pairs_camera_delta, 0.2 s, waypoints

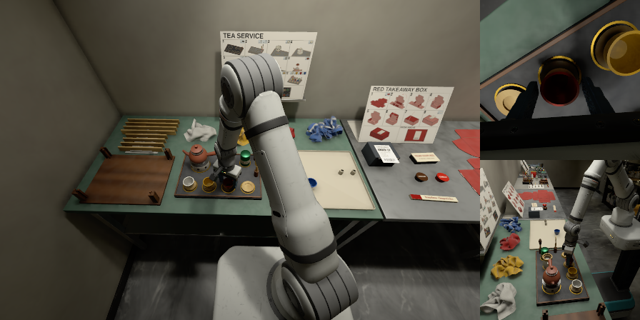R -53 101 883, 0 64 77, -89 -35 29, 60. Base. Camera 806, 0 -63 -78

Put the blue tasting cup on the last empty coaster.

position x=+1 y=-9 z=-11 rotation rx=+0.6 ry=-0.1 rz=+0.1 | base forward=+1 left=+0 turn_left=+0.0
